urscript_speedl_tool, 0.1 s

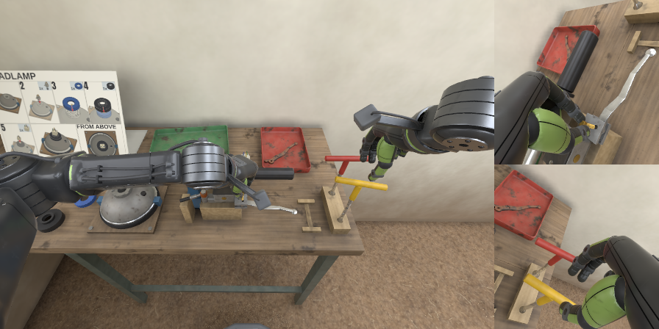R 255 342 315, 1 100 0, 17 0 99, 35, tips 15 22 125, 24 72 125, 6 72 125, -10 40 66, -21 39 59. L -15 456 332, -9 99 7, -56 1 -83, 0, tips 16 -38 124, 17 -56 125, 7 -45 62, -10 -43 56, -22 -42 51. Base. Head 0 47. Camera 1356, 0 73 68, 100 0 0

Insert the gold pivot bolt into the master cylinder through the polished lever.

speedl(in_tool([0.000, 0.000, 0.000, 0.00, 0.00, 0.00]), a=5) # right
rq_move(163) # right
set_thumb([0.000, 0.000, 0.000]) # right
set_index([0.000, 0.000, 0.000]) # right
set_middle([0.000, 0.000, 0.000]) # right
set_ring([0.000, 0.000, 0.000]) # right
set_little([0.000, 0.000, 0.000]) # right
speedl(in_tool([0.003, 0.004, -0.001, 0.00, 0.00, 0.00]), a=5) # left
rq_move(255) # left
set_thumb([0.000, 0.000, 0.000]) # left
set_index([0.000, 0.000, 0.000]) # left
set_middle([0.000, 0.000, 0.000]) # left
set_ring([0.000, 0.000, 0.000]) # left
set_little([0.000, 0.000, 0.000]) # left
set_base([0.000, 0.000, 0.00])
set_head([0.00, 0.00])
